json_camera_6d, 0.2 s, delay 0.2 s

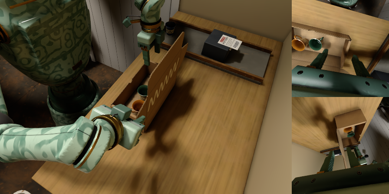R -32 51 527, 34 -13 93, -87 -42 26, 37. L 25 -157 768, 6 62 78, 50 -70 52, 71. Base. Camera 669, 0 -59 -81
{"right": {"position": [-0.032, 0.051, 0.527], "rotation": [-0.353, 0.900, 0.255, -0.872, -0.415, 0.259], "gripper": 0.037}, "left": {"position": [0.025, -0.157, 0.768], "rotation": [-0.865, -0.355, 0.354, 0.497, -0.697, 0.516], "gripper": 0.071}, "base": [0.000, 0.000, 0.000]}

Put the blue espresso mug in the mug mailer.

{"right": {"position": [-0.033, 0.051, 0.527], "rotation": [-0.353, 0.901, 0.253, -0.872, -0.415, 0.260], "gripper": 0.037}, "left": {"position": [0.055, -0.232, 0.821], "rotation": [-0.960, -0.175, 0.220, 0.272, -0.776, 0.568], "gripper": 0.078}, "base": [0.000, 0.000, 0.000]}
